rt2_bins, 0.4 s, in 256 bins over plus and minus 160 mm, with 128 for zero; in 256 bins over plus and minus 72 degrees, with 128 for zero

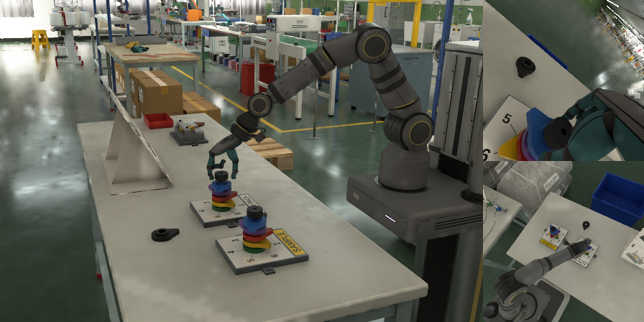R 542 -138 112, -2 0 -100, 96 -28 -1, 29, tips 13 10 105, 12 68 106, 5 36 62. Base. Camera 942 1053 585, -34 -88 -32, -93 36 0

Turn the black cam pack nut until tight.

0 128 128 129 127 127 197 163 128 128 128 128 128 128 128 128 128 128 128 128
